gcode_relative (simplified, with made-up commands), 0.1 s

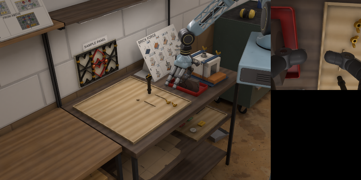R 538 -305 117, 2 5 -100, 34 94 6, 28, tips 0 -27 158, 30 125 157, 0 25 160, -30 122 159. Base. Camera 59 1307 1052, 38 -77 -51, -91 -42 -5

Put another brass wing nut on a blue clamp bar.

G91 G1 X1.8 Y22.6 Z-7.6 A-0.1 B0.0 C0.5 S28.3
